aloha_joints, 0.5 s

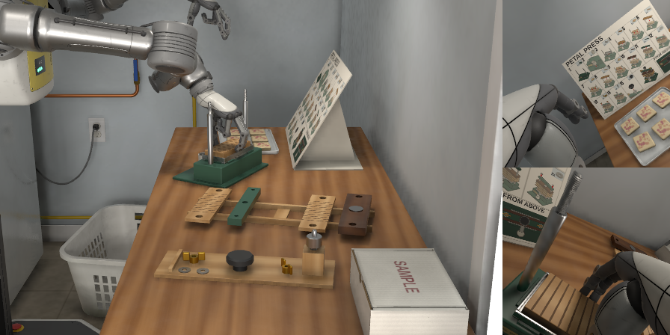R joints 83 19 -96 106 51 -97 140, 583 61 86, 2 1 -100, 86 -51 2, 53, tips 13 16 134, 26 85 136, 7 86 135, -11 46 60. L joints 1 82 19 127 75 -81 35, 507 498 315, 0 0 -100, -100 0 0, 99, tips 9 6 134, 26 -108 136, 6 -110 135, -10 -43 71. Torso joints 731. Base. Camera 644 -1862 639, 0 95 -31, 100 0 0
[0.016, 1.435, 0.340, 2.220, 1.301, -1.409, 0.612, 0.96, 0.009, 0.006, 0.134, 0.026, -0.108, 0.136, 0.006, -0.110, 0.135, -0.010, -0.043, 0.071, 1.456, 0.333, -1.676, 1.843, 0.894, -1.696, 2.440, 0.52, 0.013, 0.016, 0.134, 0.026, 0.085, 0.136, 0.007, 0.086, 0.135, -0.011, 0.046, 0.060, 0.731, 0.000, 0.000, 0.000]

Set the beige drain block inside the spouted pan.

[0.256, 1.293, -0.135, 2.117, 0.995, -1.300, 0.701, 0.62, 0.013, -0.014, 0.134, 0.026, -0.093, 0.135, 0.006, -0.090, 0.135, -0.010, -0.043, 0.071, 1.472, 0.346, -1.655, 1.860, 0.915, -1.706, 2.433, 0.58, 0.013, 0.012, 0.134, 0.026, 0.090, 0.136, 0.007, 0.090, 0.135, -0.011, 0.046, 0.060, 0.731, 0.000, 0.000, 0.001]
